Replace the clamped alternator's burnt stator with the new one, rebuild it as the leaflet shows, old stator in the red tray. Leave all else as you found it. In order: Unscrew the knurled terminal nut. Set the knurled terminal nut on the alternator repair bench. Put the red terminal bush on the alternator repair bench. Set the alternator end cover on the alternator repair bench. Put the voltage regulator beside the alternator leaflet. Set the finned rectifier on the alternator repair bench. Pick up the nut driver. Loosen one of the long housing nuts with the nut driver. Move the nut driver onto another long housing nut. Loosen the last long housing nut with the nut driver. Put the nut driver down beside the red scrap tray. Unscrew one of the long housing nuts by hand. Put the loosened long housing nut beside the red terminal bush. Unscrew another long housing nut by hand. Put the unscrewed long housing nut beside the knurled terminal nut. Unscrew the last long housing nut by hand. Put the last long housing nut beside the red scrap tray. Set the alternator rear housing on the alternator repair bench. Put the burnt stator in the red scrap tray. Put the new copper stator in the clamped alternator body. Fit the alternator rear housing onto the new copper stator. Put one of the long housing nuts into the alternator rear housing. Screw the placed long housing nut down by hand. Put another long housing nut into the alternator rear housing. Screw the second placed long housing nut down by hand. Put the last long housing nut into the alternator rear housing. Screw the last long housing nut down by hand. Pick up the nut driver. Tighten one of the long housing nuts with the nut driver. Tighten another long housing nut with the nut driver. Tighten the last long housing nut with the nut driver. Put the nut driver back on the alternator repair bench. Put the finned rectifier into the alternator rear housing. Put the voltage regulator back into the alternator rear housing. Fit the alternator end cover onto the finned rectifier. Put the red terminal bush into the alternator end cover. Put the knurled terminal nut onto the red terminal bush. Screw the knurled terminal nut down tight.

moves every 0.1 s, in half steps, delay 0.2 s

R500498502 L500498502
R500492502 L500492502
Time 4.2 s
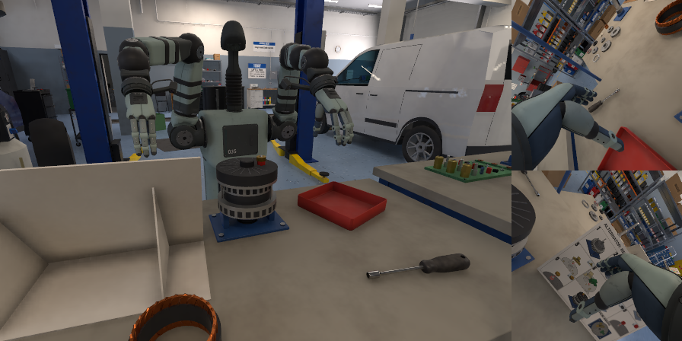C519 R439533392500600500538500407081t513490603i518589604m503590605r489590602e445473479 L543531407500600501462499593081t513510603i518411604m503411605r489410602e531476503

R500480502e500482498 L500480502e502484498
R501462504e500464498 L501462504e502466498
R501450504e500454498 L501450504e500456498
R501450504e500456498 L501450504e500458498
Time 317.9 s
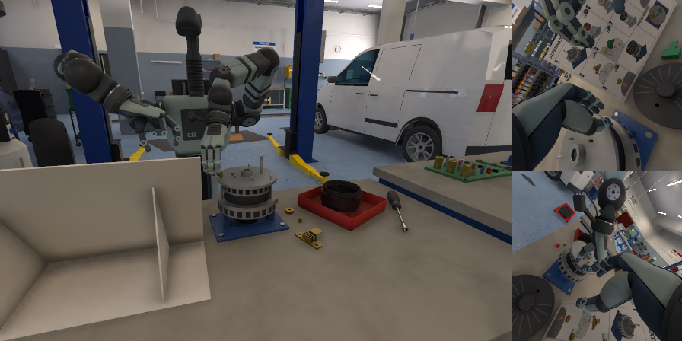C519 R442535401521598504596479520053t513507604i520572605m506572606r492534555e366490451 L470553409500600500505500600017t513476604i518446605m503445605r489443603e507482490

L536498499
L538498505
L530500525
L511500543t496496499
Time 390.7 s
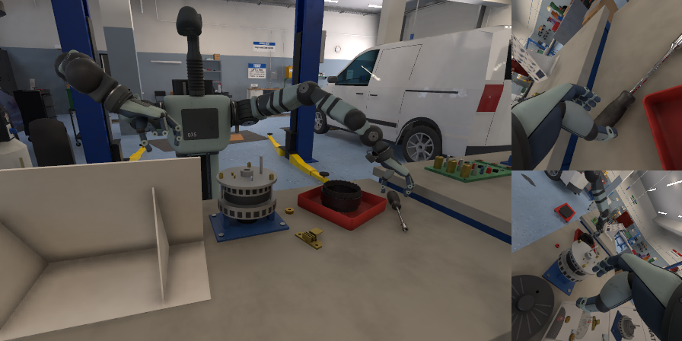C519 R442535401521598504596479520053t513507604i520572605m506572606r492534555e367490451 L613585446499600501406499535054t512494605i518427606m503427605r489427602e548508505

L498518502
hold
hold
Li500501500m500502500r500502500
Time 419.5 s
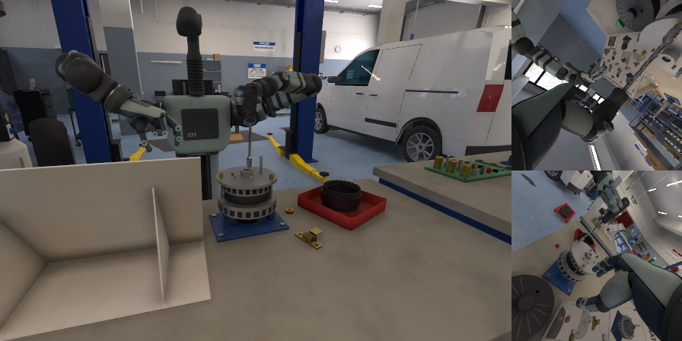C519 R442535401521598504596479520053t513507604i520572605m506572606r492534555e367490451 L494512431521509403598490520026t512484605i513446605m503446605r489447602e556502535

L498496502500502500500
L501498504500516500500i499522491r500505498
L503498505500528500500
L505496505498522500500
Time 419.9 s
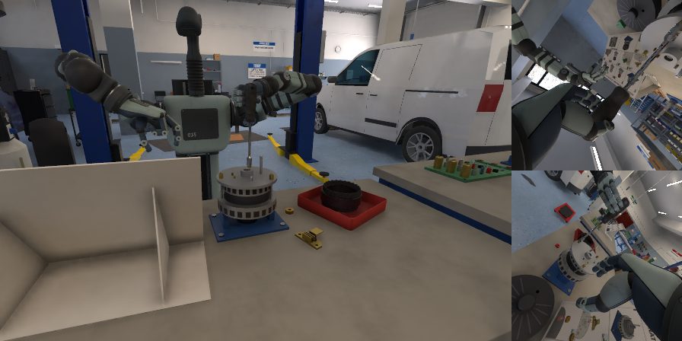C519 R442535401521598504596479520053t513507604i520572605m506572606r492534555e367490451 L494511431518508402598490517026t514484605i519445605m504445605r490447602e556502535

Li502521492
hold
hold
L501498504500516500500t499465487i497522491r500504499
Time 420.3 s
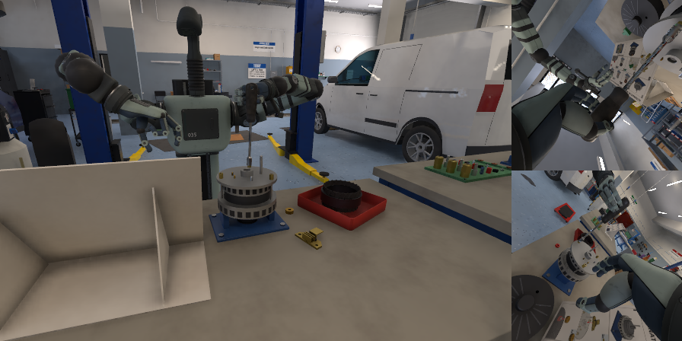C519 R443535401521598504596479520053t513507604i520572605m506572606r492534555e367490451 L495512431505508400599491504026t513483605i516445605m504445605r490447602e558505537

L503498504500530500500
L505498503500524500500
Lt501466487i502521492r501506498
hold
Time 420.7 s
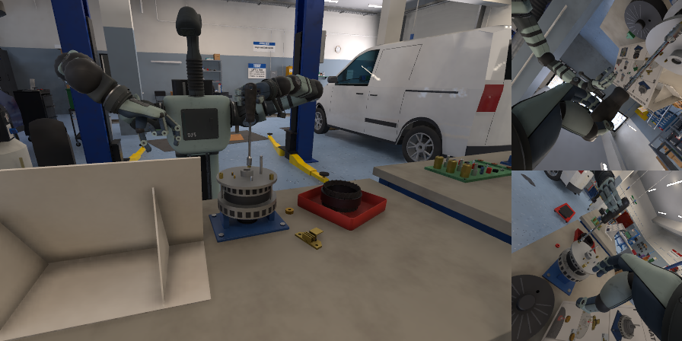C519 R442535401521598504596479520053t513507604i520572605m506572606r492534555e367490451 L494512431498508400600491497026t513483605i516445605m504445605r490446602e558507537

L497494505
L499496504498504500500
L503496504498516500500
L503496504500528500500
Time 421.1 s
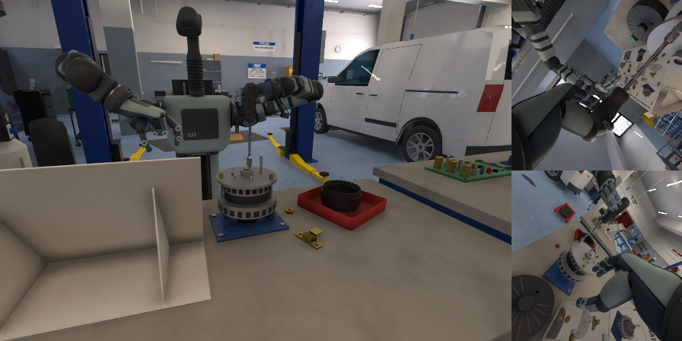C519 R442535401521598504596479520053t513507604i520572605m506572606r492534555e367490451 L494512432491508401599491490026t513483605i516445605m504445605r490446602e559508537

L503496504500522500500
hold
hold
L499496504500516500500
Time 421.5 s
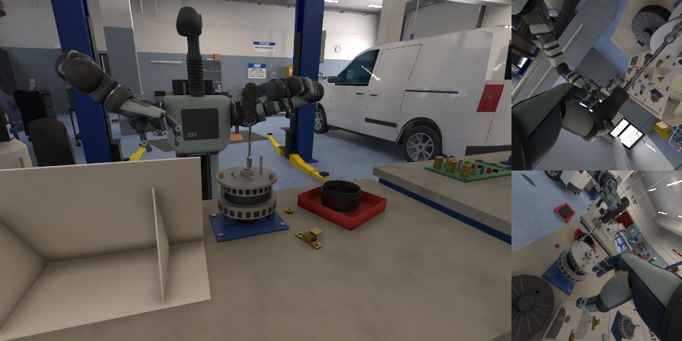C519 R442535401521598504596479520053t513507604i520572605m506572606r492534555e367490451 L495512432478508403597491477026t513483604i516445605m504445605r490446602e559508536

L503496504498530500500
L502496502498524498500t499466487m500509496r500505498
hold
L497496505500502500500
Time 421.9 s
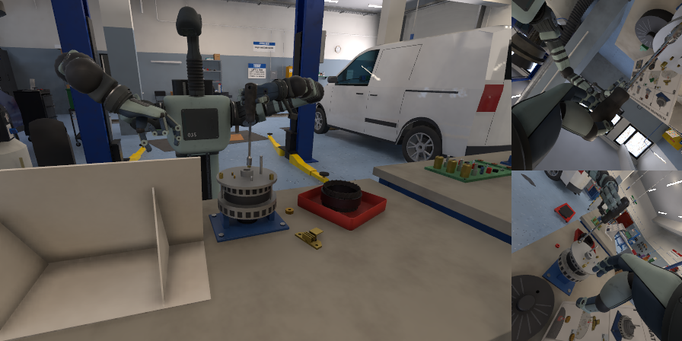C519 R442535401521598504596479520053t513507604i520572605m506572606r492534555e367490451 L494512432468508406594491467026t513483604i516445605m504445605r490446602e559509534

hold
L499496504500504500500
L503496504500516500500
L503496504500528500500
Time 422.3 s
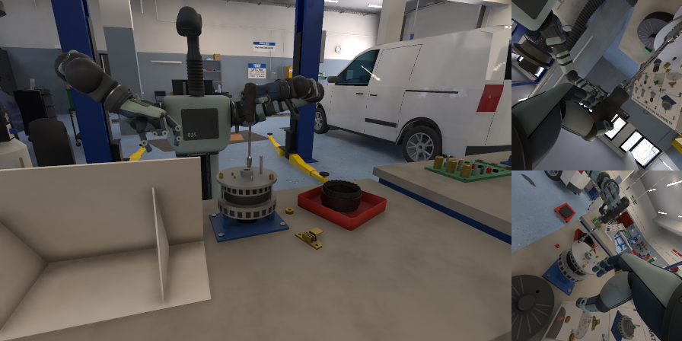C519 R442535401521598504596479520053t513507604i520572605m506572606r492534555e366490451 L494512432464508407593491464026t513483604i516444605m504445605r490446602e559509533

L502496502498522500500
hold
hold
L497496507500502500500
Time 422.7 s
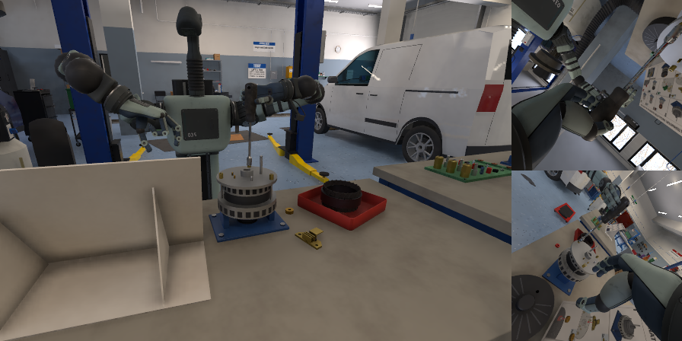C519 R442535401521598504596479520053t513507604i520572605m506572606r492534555e367490451 L495512432453508412588491452026t513483604i516444605m504445605r490446602e558509530

L499496504
hold
L498496502500504500500
L501496504500516500500
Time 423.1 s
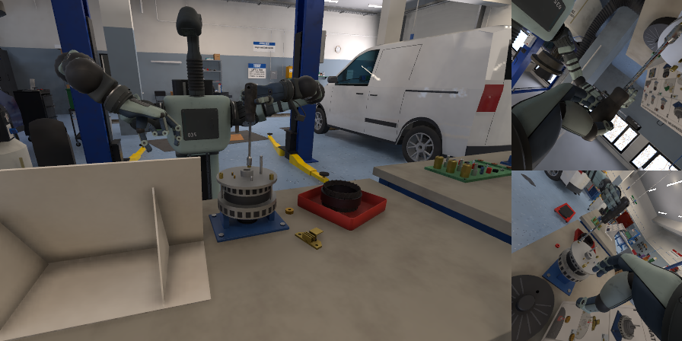C519 R442535401521598504596479520053t513507604i520572605m506572606r492534555e366490451 L495512432452508413587491451026t513483604i516444605m504445605r490446602e558509530

L503496504500528500500
L502496502500522500500
hold
hold
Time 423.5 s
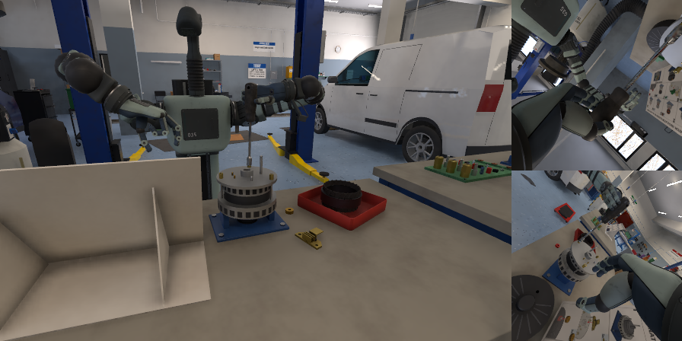C519 R442535401521598504596479520053t513507604i520572605m506572606r492534555e366490451 L495512432446508416583491445026t513483604i516444605m504445605r490446602e557509526

L499496506498502500500
hold
hold
L501496504500518500500
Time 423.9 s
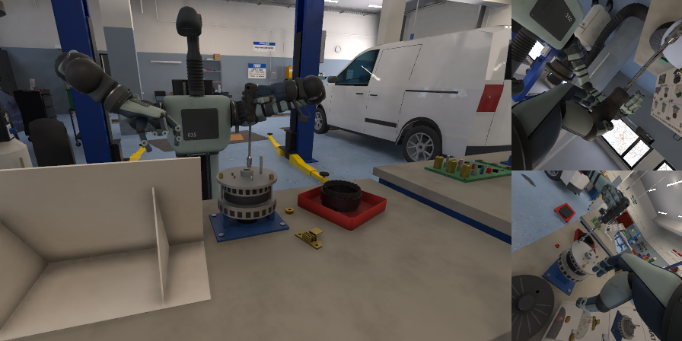C519 R442535401521598504596479520053t513507604i520572605m506572606r492534555e366490451 L495512432440508420579491440026t513483604i516444605m504445605r490446602e557509525

L503496504500530500500
L500496502500524500500
L498496502
hold
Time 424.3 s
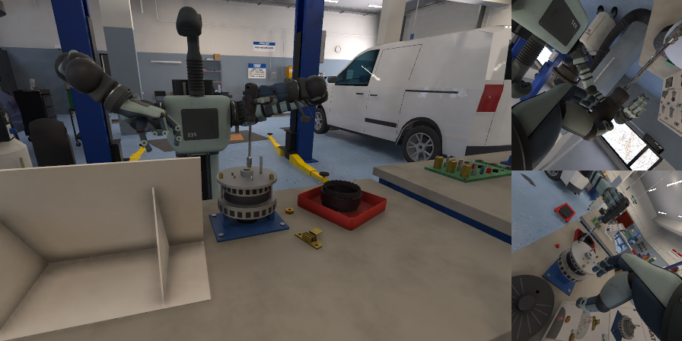C519 R442535401521598504596479520053t513507604i520572605m506572606r492534555e366490451 L495512432432507427573491432026t513483604i516444605m504445605r490446602e556511520

Lt499467488i501522491
L499496504500504500500
L500496502500516500500
L502498502500528498500
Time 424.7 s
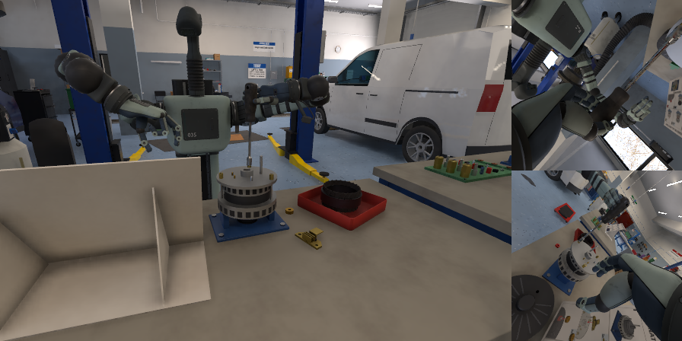C519 R442535401521598504596479520053t513507604i520572605m506572606r492534555e366490451 L495512432429508430570491429026t513483604i517444606m504445605r490446602e556511518

L502498502498522498500
L500498502498510500500
hold
hold
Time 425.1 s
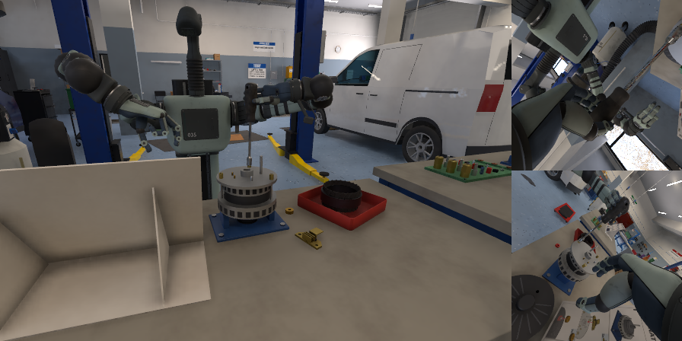C519 R442535400521598504596479520053t513507604i520572605m506572606r492534555e366490451 L495511432421508439560491421026t513483604i518444606m504445605r490446602e554514512

L501498504500512498500
L500498502500520498500
L500498500500516500500
hold
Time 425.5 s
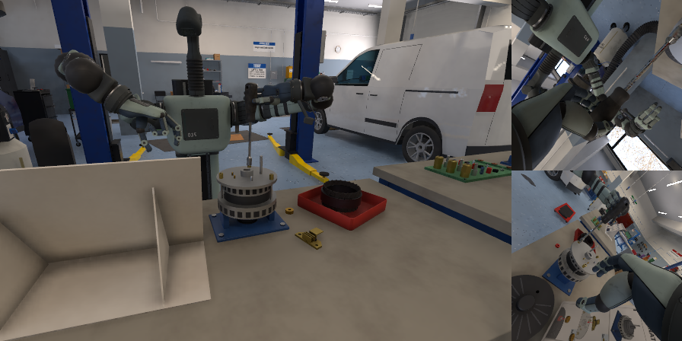C519 R442535401521598504596479520053t513507604i520572605m506572606r492534555e366490451 L495511432420507440559491420026t513483604i518444606m504445605r490446602e553515510

hold
hold
L501498504498516498500
L502498502498530498500
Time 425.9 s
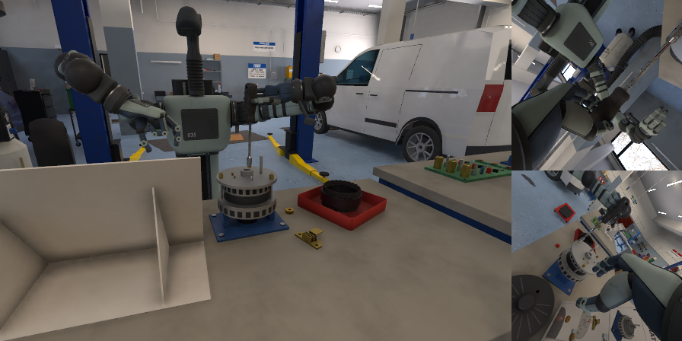C519 R442535401521598504596479520053t513507604i520572605m506572606r492534555e366490451 L495511432415507447552492415026t513483604i518444606m504445605r490446602e552517507

L502498500500524500500
hold
L499498506500504500500
hold
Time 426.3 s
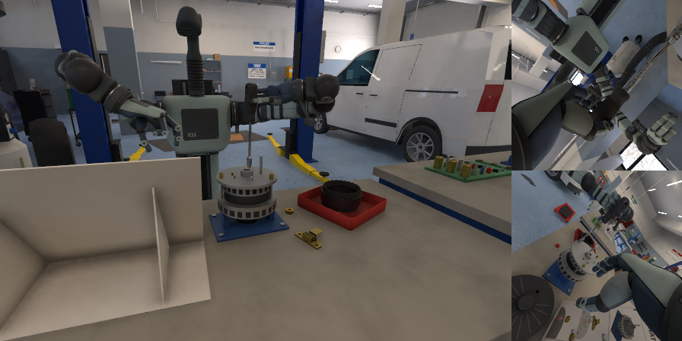C519 R442535401521598504596479520053t513507604i520572605m506572606r492534555e366490451 L495511432410507458542491410026t513483604i518444606m504445605r490446602e548521500

hold
L500498502498518498500
L502498500498530498500
L500498500500524500500
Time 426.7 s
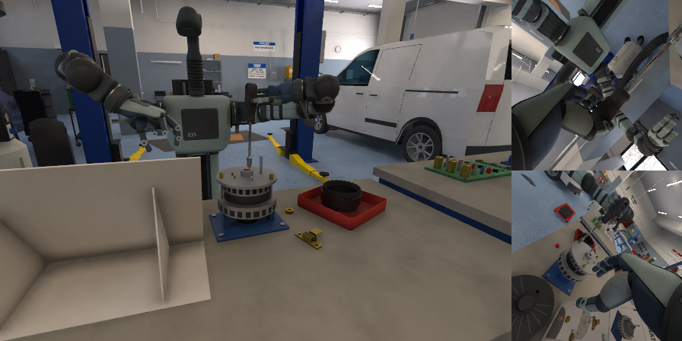C519 R442535401521598504596479520053t513507604i520572605m506572606r492534555e366490451 L495511432409507459540491409026t513483604i518445606m504445605r490446602e548521499

hold
hold
hold
L501498504498494500500
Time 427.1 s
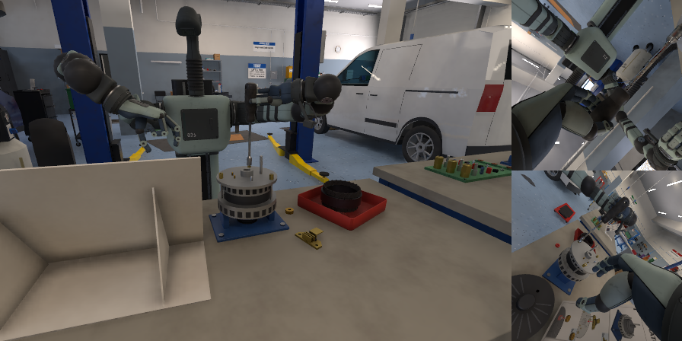C519 R442535400521598504596479520053t513507604i520572605m506572606r492534555e366490451 L495511432404507472527491404026t513483604i518444606m504445605r490446602e542523492

L499498504498486500500
L498498509500478500500
L498498509500470500500
L497498507498468500500
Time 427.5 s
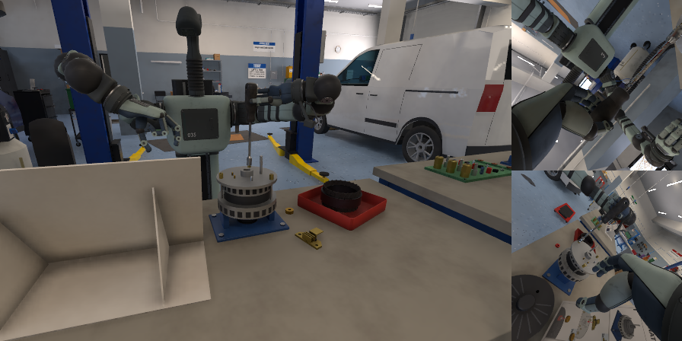C519 R442535401521598504596479520053t513507604i520572605m506572606r492534555e366490451 L495511432405507469530491405026t513483604i518444606m504445605r490446602e545522495

L497498507498470500500
L497498505500476500500
L499496504500482500500t500466488r500504499
L498484502500490498500
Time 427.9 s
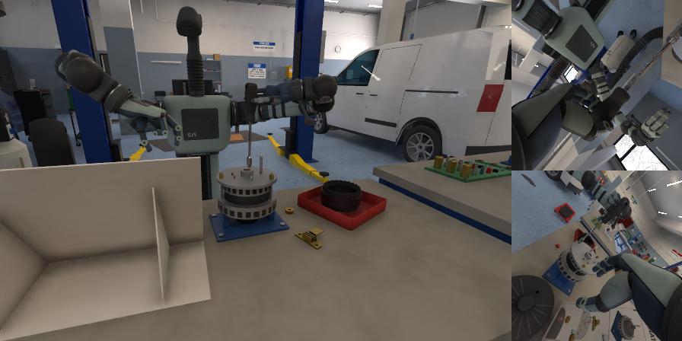C519 R442535401521598504596479520053t513507604i520572605m506572606r492534555e366490451 L495511432415507448552491415026t512484605i518445605m504445605r490446602e551517506

L500470502
L499460504
L499456506t501464486i498519493
L498478509
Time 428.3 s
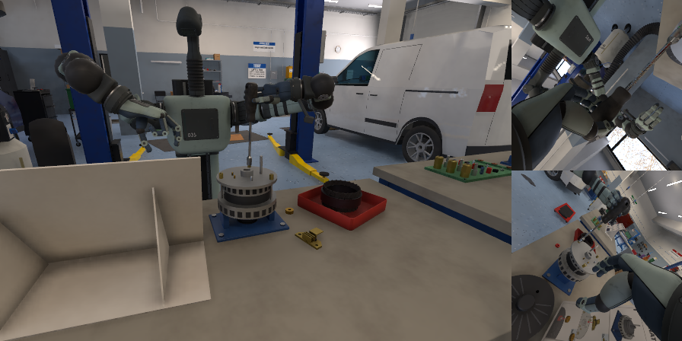C519 R442535401521598504596479520053t513507604i520572605m506572606r492534555e366490451 L495511432419508441558492419026t514484605i519446605m504446604r490447602e553514510

L498496502500498500500t505464486r501505498
hold
hold
hold
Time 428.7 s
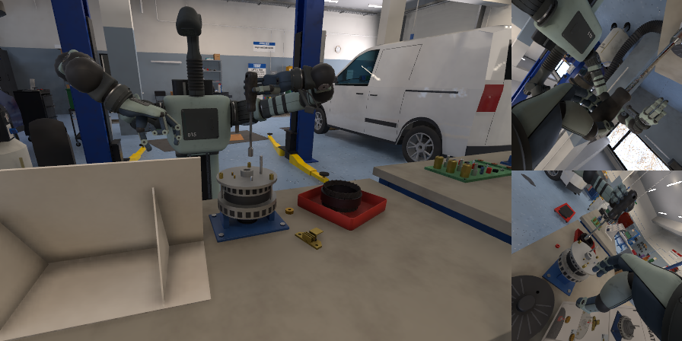C519 R442534401521598504596479520053t513507604i520572605m506572606r492534555e366490451 L495504432420507440559490420026t514484605i519445605m504445605r489446602e552513510

hold
L495498505
L493500504
hold
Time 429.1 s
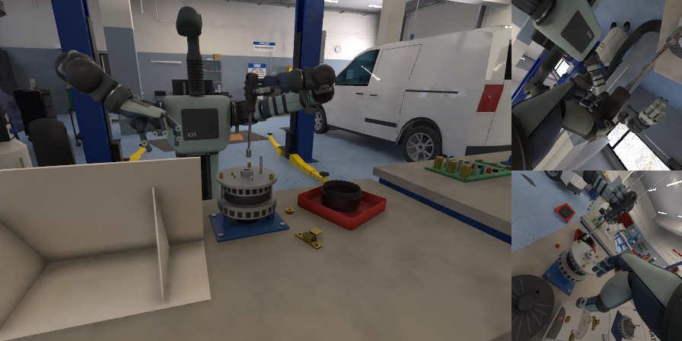C519 R442535401521598504596479520053t513507604i520572605m506572606r492534555e367490451 L495505432420507440559491420026t515483605i519445605m504445605r490446602e552513510

hold
hold
L499498504502494502500
L501498504507486503500
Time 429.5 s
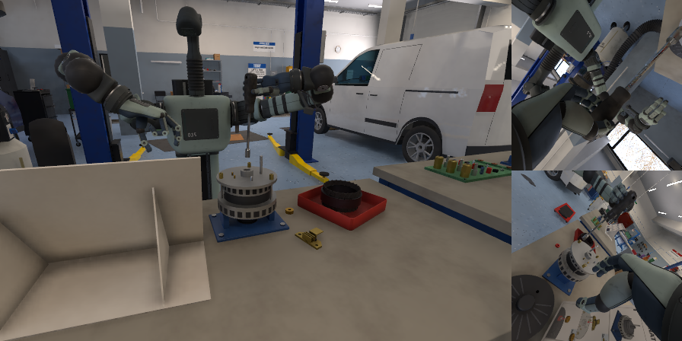C519 R442535401521598504596479520053t513507604i520572605m506572606r492534555e367490451 L494505432420507440559491420026t515483605i519445605m504445605r490446602e552512510

L501498506509476506500
L502498508512472508500
L504498507512468510500
L503498505512468510500
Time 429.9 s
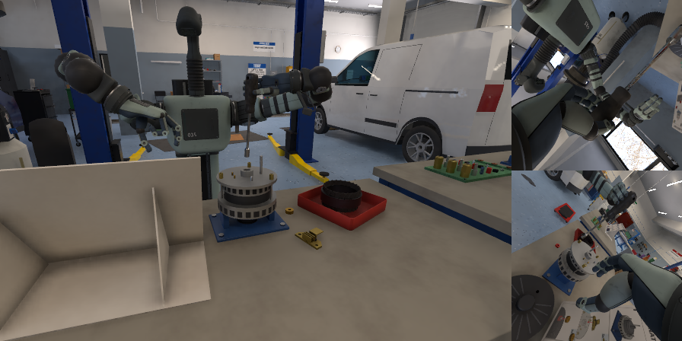C519 R442535401521598504596479520053t513507604i520572605m506572606r492534555e367490451 L495505432428508431569497428025t515483605i519445605m504445605r490446602e554511515

L501500504510466510500
L501500504509466513500
L501500506507466513500
L503500505507468513500
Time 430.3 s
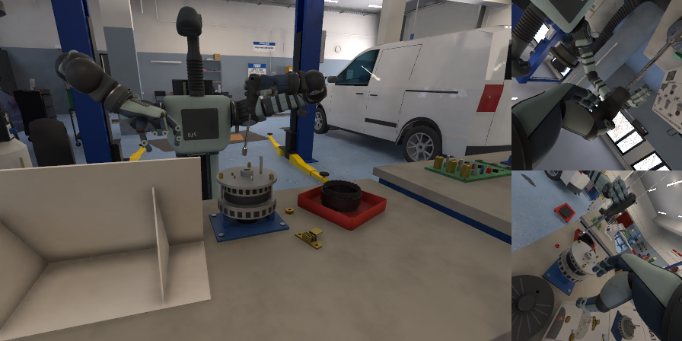C519 R442535401521598504596479520053t513507604i520572605m506572606r492534555e367490451 L496505432446510417584507446025t515483605i519445605m504445605r490446602e557509526

L503500505505468515500
L505502503505468515500
L507502503503466516500
L509502502501466516500
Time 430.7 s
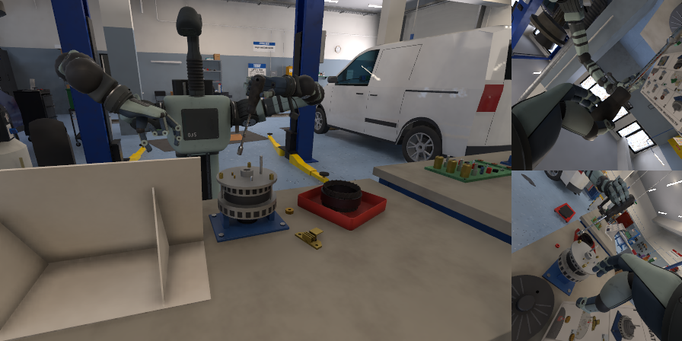C519 R442535401521598504596479520053t513507604i520572605m506572606r492534555e367490451 L498506432466510406593519468025t515483605i519445605m504445605r490446602e559511534

L515504503499466515500t502465487i497520492m500509497r500503499
L525508503499468515500
L546514503498476511500
L564520503498484509500
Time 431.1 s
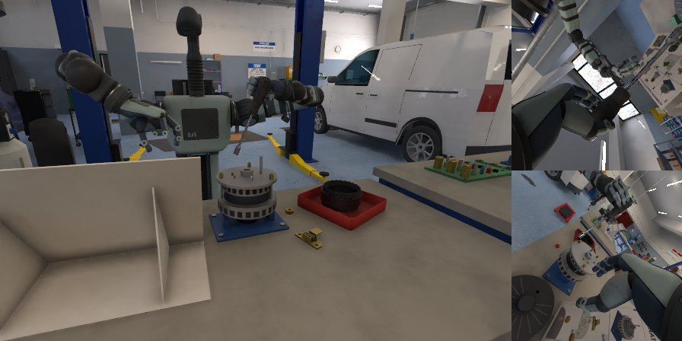C519 R442535401521598504596479520053t513507604i520572605m506572606r492534555e367490451 L502507432489508401595529492025t515483605i518445605m504445605r490447602e561514540

L562518502
L545514501
L521504502
L505500503
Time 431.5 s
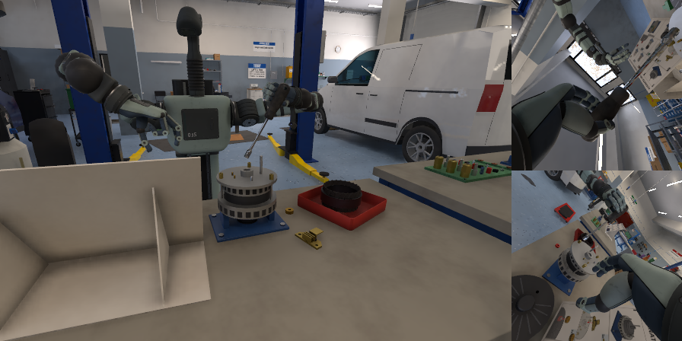C519 R442535401521598504596479520053t513507604i520572605m506572606r492534555e367490451 L513510432499507400594534501025t515483605i516445605m503446605r489447601e562519546

hold
hold
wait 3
L498496498
hold
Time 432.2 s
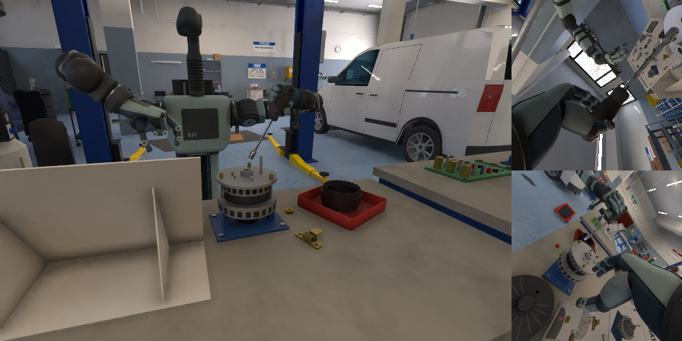C519 R442535401521598504596479520053t513507604i520572605m506572606r492534555e367490451 L516511432499507400594534501025t515483605i516445605m503446605r489447601e562520547

L498498500
hold
Lt501466487i501521492m501510496r500502500
hold
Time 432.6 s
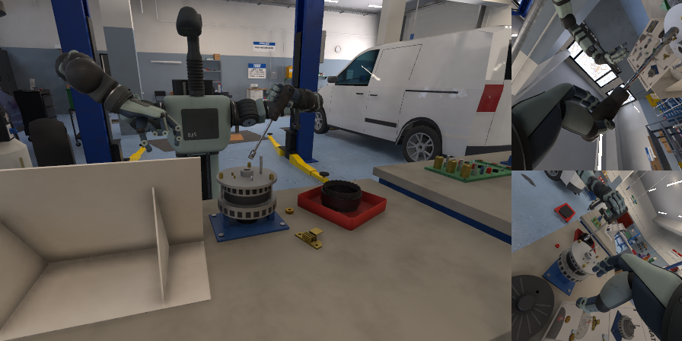C519 R442535401521598504596479520053t513507604i520572605m506572606r492534555e367490451 L516511432498507400594534501025t515483605i516445605m503446605r489447601e562520546

L496502503502500498500
L496504501505502493500i498520493r500504499
L496504501505502493500
L496504501503502495500
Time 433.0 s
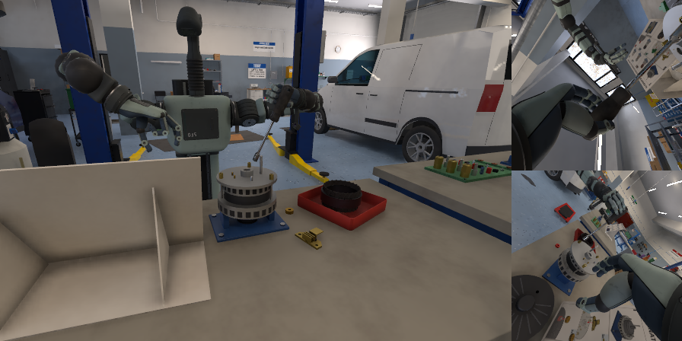C519 R442535401521598504596479520053t513507604i520572605m506572606r492534555e367490451 L516512432499507400594533501025t515483605i520445605m504445605r489446602e562520547

L496502503502502498500
hold
L498498502
hold
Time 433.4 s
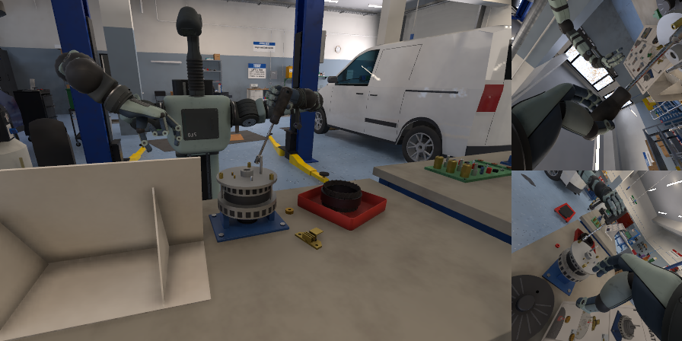C519 R442535401521598504596479520053t513507604i520572605m506572606r492534555e367490451 L515513432497510401596530500025t515483605i520445606m504445605r489446602e562519546

hold
L498498502501500504500
L498496502500498508500
L498496500500498510500
L498496500500500508500
L498498502499500504500
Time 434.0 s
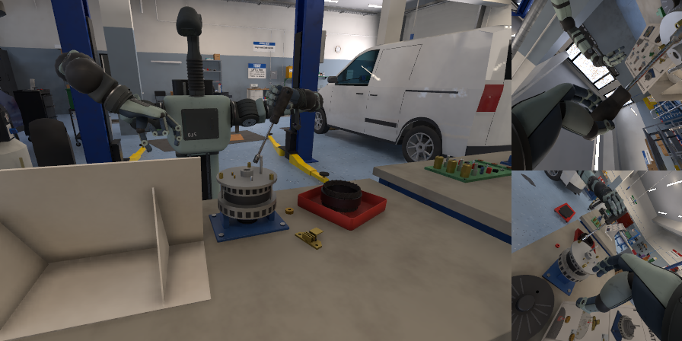C519 R442535401521598504596479520053t513507604i520572605m506572606r492534555e367490451 L515513432497510401594533501025t515483605i520445606m504445605r489446602e562519546

hold
hold
hold
L494502501
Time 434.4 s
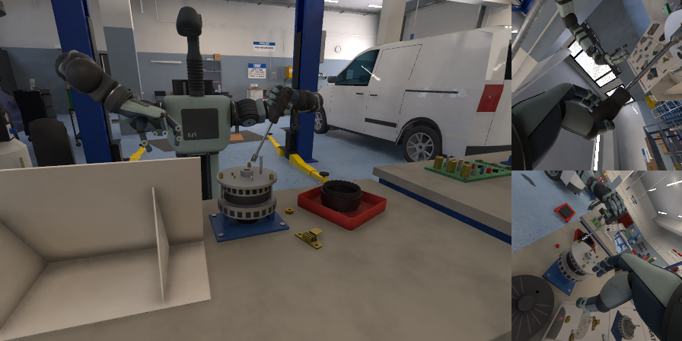C519 R442535401521598504596479520053t513507604i520572605m506572606r492534555e367490451 L515513432497510401593536501025t515483605i520445606m504445605r489446602e562520546

L492506502498498500500
L492506502t503465487i497520492r501505499
L494504501500498502500
L490500502506488501500
L488498502510480500500
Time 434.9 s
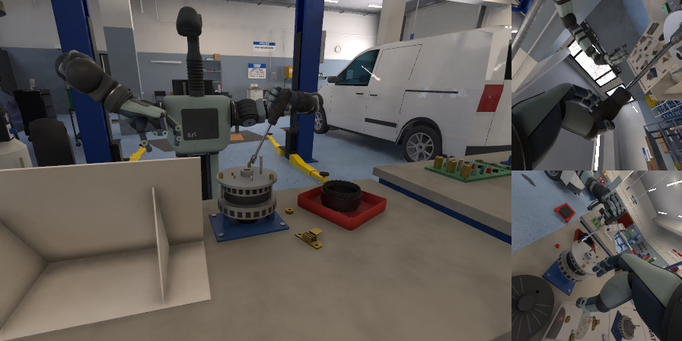C519 R442535401521598504596479520053t513507604i520572605m506572606r492534555e367490451 L514514432498509400593536502025t515483605i520445606m504445605r489446602e562520546

L490498502498508500500
L494500501484536499500
L494500499494510499500e502506489
L488496500513472502500
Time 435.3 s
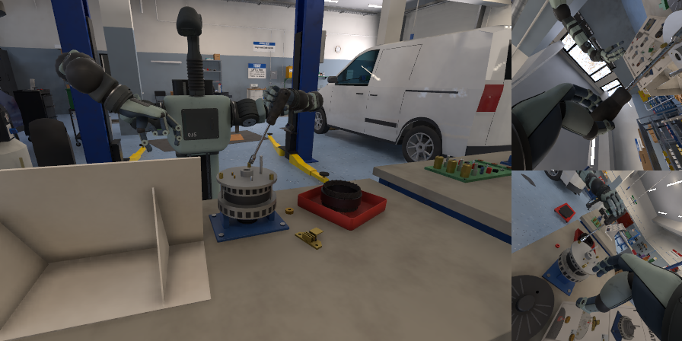C519 R442535401521598504596479520053t513507604i520572605m506572606r492534555e367490451 L513514432502511401593536506025t515484605i521445606m504445605r490446603e562519546

L487496505504492501500
L491498508487528498500t504465487r500506498
L496500501498506498500
L493500497515470501500
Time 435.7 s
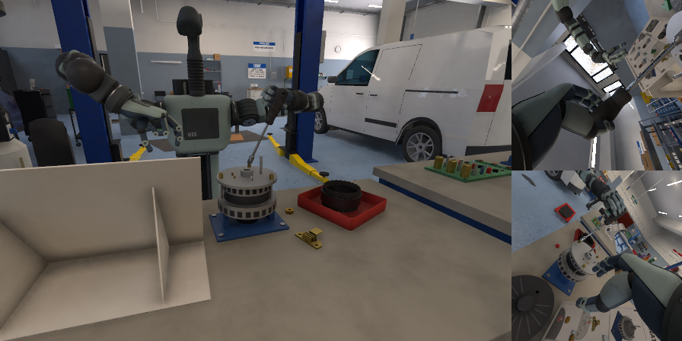C519 R442535401521598504596479520053t513507604i520572605m506572606r492534555e367490451 L511513432501511401593537504026t514484605i521446606m504445605r490446603e562519545

L493498504510478500500t506464486i496519492
L495500507496508499500
L500502502494514499500
hold
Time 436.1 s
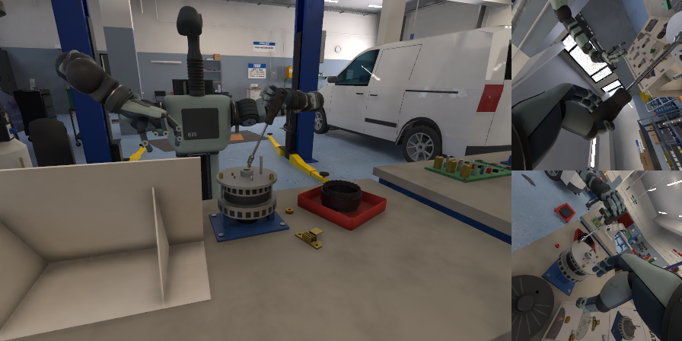C519 R443535401521598504596479520053t513507604i520572605m506572606r492534555e367490451 L511513431504512401593536508026t514484605i520446605m504446605r489446602e562519545

hold
L495498503500500502500
hold
L495498503498502500500
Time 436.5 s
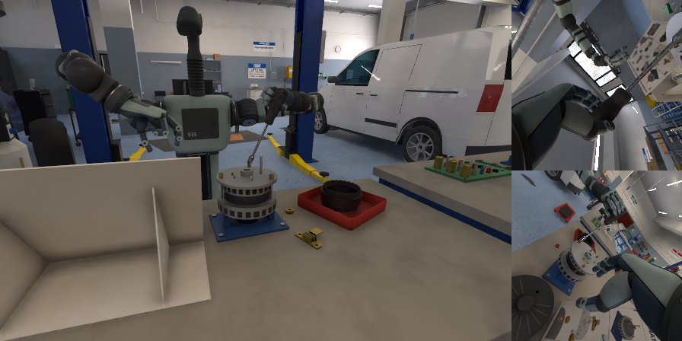C519 R443535401521598504596479520053t513507604i520572605m506572606r492534555e367490451 L511514431498509400593536501025t514484605i518446605m504446605r489446602e562519545

L482494502494512489500
L467488501494518479500
L453486498505490474500
L445488499513464473500
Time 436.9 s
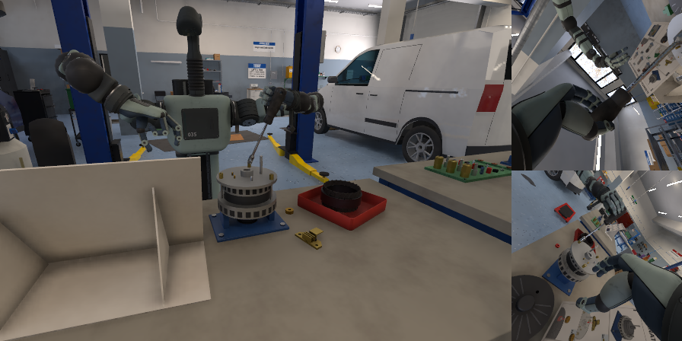C519 R443535401521598504596479520053t513507604i520572605m506572606r492534555e367490451 L510513432495507400594533497026t514484605i518446605m504446605r489446602e562519544

L452492504503492473500
L464498503495530475500
L469500498499508478500t508464486
L463500497506468478500
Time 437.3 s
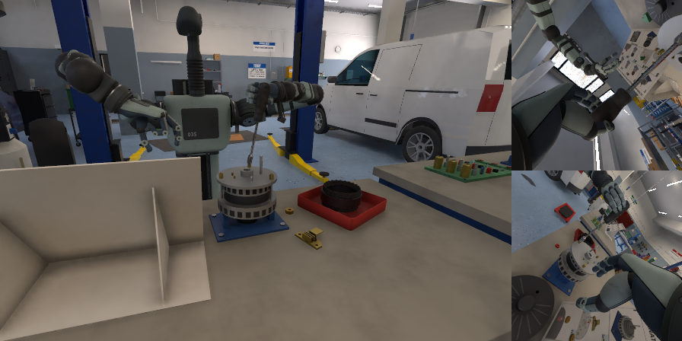C519 R442535401521598504596479520053t513507604i520572605m506572606r492534555e367490451 L500511431503511401599513504026t513484605i518446605m504446605r489446602e560511540

L466500503502486481500
L479498506499526486500
L496498503499522494500
L502498502498498500500e501504496
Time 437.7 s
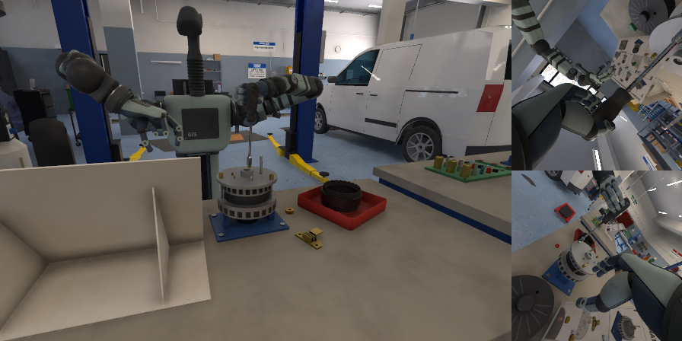C519 R442535401521598504596479520053t513507604i520572605m506572606r492534555e367490451 L494511431506511401600496506025t515484605i518446605m504446605r489447602e557504537

L499498504498500500500e501508496
L499496504500520500500
L502496502500532502500
L504498501500534502500
